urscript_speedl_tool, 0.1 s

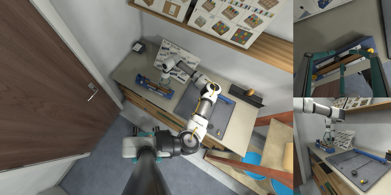R 157 996 534, -1 100 -4, 8 -4 -100, 54, tips 0 -34 199, 29 17 199, -29 17 199. Base. Camera 1100, 0 93 36, 100 0 0

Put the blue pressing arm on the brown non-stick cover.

speedl(in_tool([0.258, 0.047, 0.006, 0.03, 0.00, 0.31]), a=5)
rq_move(176)
set_thumb([0.000, 0.000, 0.000])
set_index([0.000, 0.000, 0.000])
set_middle([0.000, 0.000, 0.000])
set_base([0.000, 0.000, 0.00])
